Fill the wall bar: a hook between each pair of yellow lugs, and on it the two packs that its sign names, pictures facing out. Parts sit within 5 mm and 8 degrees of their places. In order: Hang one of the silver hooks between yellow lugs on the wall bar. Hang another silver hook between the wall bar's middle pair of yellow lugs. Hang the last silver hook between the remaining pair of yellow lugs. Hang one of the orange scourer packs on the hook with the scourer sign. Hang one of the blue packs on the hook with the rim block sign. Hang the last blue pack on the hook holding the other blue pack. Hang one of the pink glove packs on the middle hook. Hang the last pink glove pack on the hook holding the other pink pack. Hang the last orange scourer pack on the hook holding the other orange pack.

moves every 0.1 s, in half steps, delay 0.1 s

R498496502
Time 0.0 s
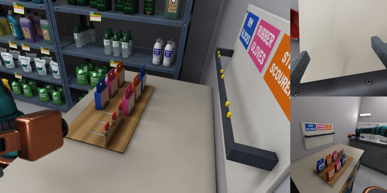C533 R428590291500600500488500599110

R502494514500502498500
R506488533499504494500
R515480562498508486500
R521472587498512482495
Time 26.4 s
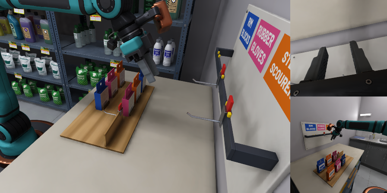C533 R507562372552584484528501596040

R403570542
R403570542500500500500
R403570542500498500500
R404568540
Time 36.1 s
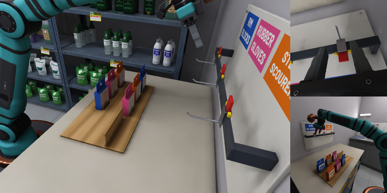C533 R547540398552584484529501596040

R461514530502500501507
R433526551
R416534563502500501505
R407542571500500503500
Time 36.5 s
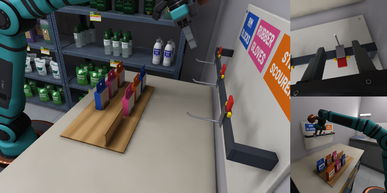C533 R541543402552584484529501596047

R403544573500500503504
R403546574502498504500
R402544573502498504505
R403544571
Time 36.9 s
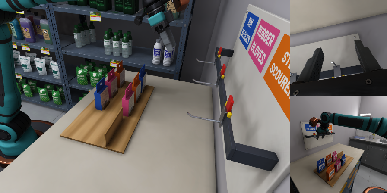C533 R525551415551585484529501596056

R405544572502500504504
R403544571
R402544573502500504505
R402544574502498504500
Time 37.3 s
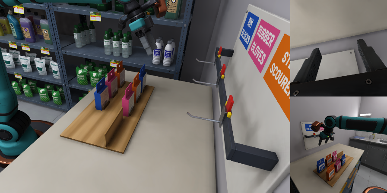C533 R508559427549586485528500596065

R404544572502498504505
R404544570
R404544570502500504504
R403544572
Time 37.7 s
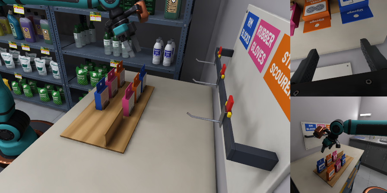C533 R491568440548587486528501596075

R406544571502498504504
R411540566
R420536557502498504500
R439528544
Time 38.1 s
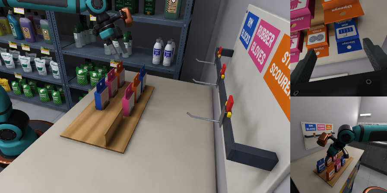C533 R474576453547587487527500596083

R456520532
R475508517
R487502508
hold
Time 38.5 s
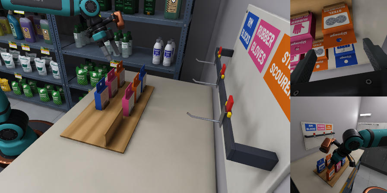C533 R465580460545588487527500596083

hold
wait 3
R500498497
hold
hold
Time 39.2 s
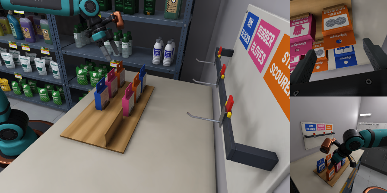C533 R465580460545588487527500596083

R498498499
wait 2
R504516498
R511536496
R520560493
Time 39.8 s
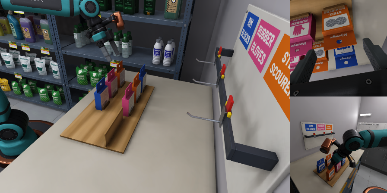C533 R466582459545588487527500596083

R523570492
R523570492
R522564494500500500496
R516550495
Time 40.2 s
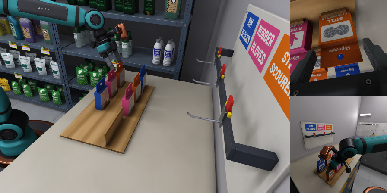C533 R470594458545588487527500596083

R511536496500500500496
hold
R501506498500500500496
hold
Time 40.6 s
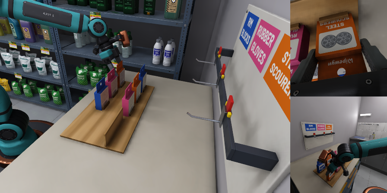C533 R472600458545588487527500596072

R498498499500500500496
hold
R498498499500500500496
hold
R498498499500500500506
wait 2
R500478500
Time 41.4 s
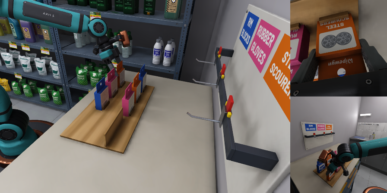C533 R472600457545588487527500596070

R500454500
R497418500
R496396499
R497376498
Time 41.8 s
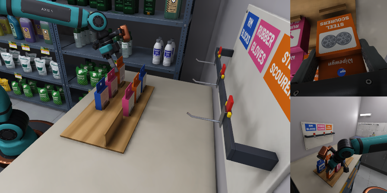C533 R472592458545588487527500596070

R500372493
R506376475
R512390449
R519418420
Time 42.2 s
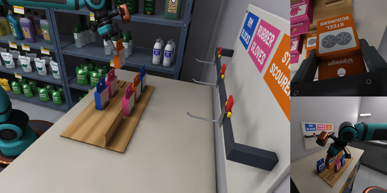C533 R473570455545589487527500596070

R525448394498502499500
R529476380
R532492375498502499500
R531500375
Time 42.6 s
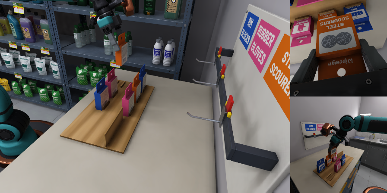C533 R478561437545589487527500596070

R530502373
R530502373
R530500373
R530502374
